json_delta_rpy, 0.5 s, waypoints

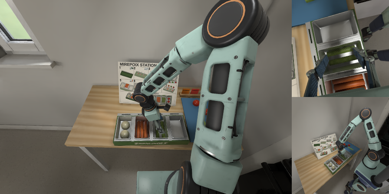R 359 44 952, 0 -37 -93, -100 -2 1, 82. Base. Camera -1 134 1579, 67 -1 -74, -1 -100 0

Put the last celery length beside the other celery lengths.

{"arm": {"position": {"x": 0.1, "y": 2.7, "z": -44.8}, "rotation": {"roll": 0.1, "pitch": 0.0, "yaw": -0.1}}}
